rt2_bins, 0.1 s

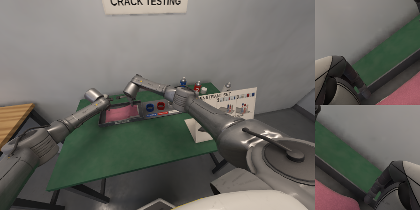R 819 -89 65, 2 0 -100, 99 -13 2, 14, tips 15 29 134, 16 73 135, 7 47 80, -11 43 71. L 846 81 60, 2 -1 -100, -98 18 -2, 15, tips 15 -28 134, 16 -73 135, 7 -47 80, -11 -43 71. Base. Head -22 44. Camera 136 -31 685, 66 -27 -70, -37 -93 0

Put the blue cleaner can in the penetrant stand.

0 125 127 146 128 128 128 188 127 125 128 128 131 128 128 128 128 128 128 128 122 130 137 128 128 128 187 127 131 128 128 125 128 128 128 128 128 128 128 128 128 128 128 128
